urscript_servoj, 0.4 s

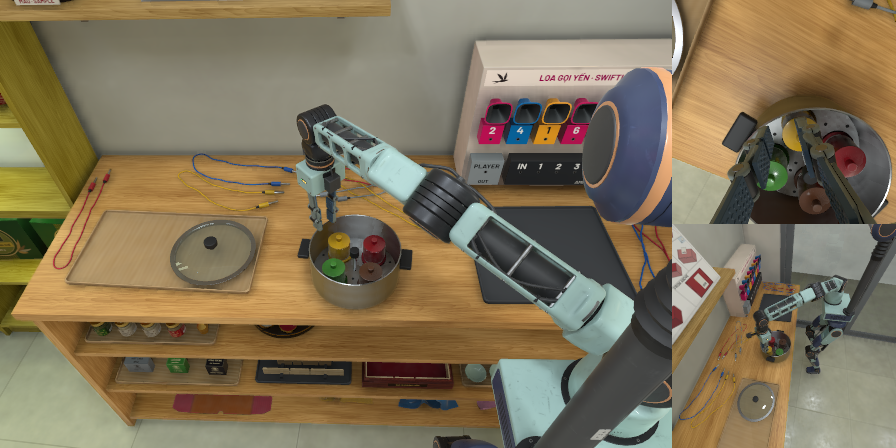R joints -59 68 -39 42 37 78 -7, 504 495 143, 1 0 -100, 66 -75 1, 30. Torso joints 402. Base. Camera -319 415 1006, 68 4 -73, 3 -100 -3
servoj([-1.0375, 1.1911, -0.6890, 0.7269, 0.6378, 1.3625, -0.1243])
rq_move(200)
set_torso([0.402])
set_base([0.000, 0.000, 0.0000])

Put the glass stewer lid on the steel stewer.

servoj([-1.0374, 1.1919, -0.6892, 0.7254, 0.6374, 1.3635, -0.1237])
set_base([0.000, 0.049, 0.0001])
